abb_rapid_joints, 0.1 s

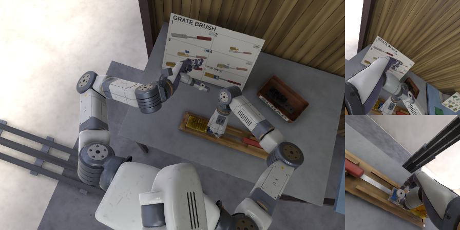R joints 63 19 -90 76 96 -99 -128, 431 -85 59, 0 0 -100, -99 -11 0, 12, tips 15 27 124, 15 64 125, 7 45 62, -10 43 56, -22 42 51. L joints 53 37 -38 144 34 -94 139, 477 62 451, 44 -83 -35, -80 -54 27, 96, tips 15 12 123, 21 -106 124, 4 -106 125, -13 -107 122, -28 -104 102. Torso joints 838. Base. Camera 104 0 1300, 23 10 -97, 44 -90 1
T_ROB_R: MoveAbsJ [63.3,19.1,-90.0,76.3,96.4,-98.5,-127.9], vmax, fine, tool0;
T_ROB_R: g_MoveTo 12.4;
T_ROB_R: Set_thumb [14.9,27.0,124.0];
T_ROB_R: Set_index [15.3,63.6,125.0];
T_ROB_R: Set_middle [6.9,45.2,62.5];
T_ROB_R: Set_ring [-10.0,42.9,55.6];
T_ROB_R: Set_little [-22.0,42.2,50.5];
T_ROB_L: MoveAbsJ [53.3,36.5,-38.2,143.8,34.3,-94.4,138.6], vmax, fine, tool0;
T_ROB_L: g_MoveTo 96.0;
T_ROB_L: Set_thumb [15.0,12.0,123.1];
T_ROB_L: Set_index [21.1,-105.6,124.2];
T_ROB_L: Set_middle [4.0,-106.2,125.3];
T_ROB_L: Set_ring [-12.6,-106.9,121.5];
T_ROB_L: Set_little [-28.1,-104.4,102.2];
Set_torso [837.6];
Set_base [0.0,0.0,0.0];

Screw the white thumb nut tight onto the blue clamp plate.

T_ROB_R: MoveAbsJ [63.0,18.8,-90.1,75.6,96.1,-98.3,-128.2], vmax, fine, tool0;
T_ROB_R: g_MoveTo 0.0;
T_ROB_R: Set_thumb [16.3,40.6,120.5];
T_ROB_R: Set_index [17.3,50.6,121.0];
T_ROB_R: Set_middle [6.9,45.3,62.4];
T_ROB_R: Set_ring [-10.1,43.2,55.6];
T_ROB_R: Set_little [-21.6,42.2,50.4];
